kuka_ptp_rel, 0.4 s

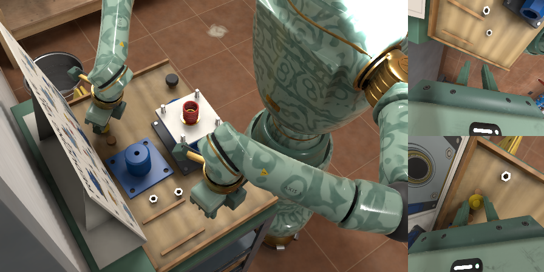R joints 114 18 -113 78 -118 95 -100, 607 -141 41, 17 -21 -96, -77 -64 1, 33. L joints 114 44 -89 98 142 -122 18, 517 227 146, 0 1 -100, -98 -19 0, 27. Torso joints 257. Base. Camera 742 456 898, -33 -42 -84, -83 55 4

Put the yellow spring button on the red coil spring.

R: PTP_REL {A1 0.01, A2 0.04, A3 -0.19, A4 0.58, A5 -0.49, A6 -0.16, A7 0.69}
R: GRIP(6.5)
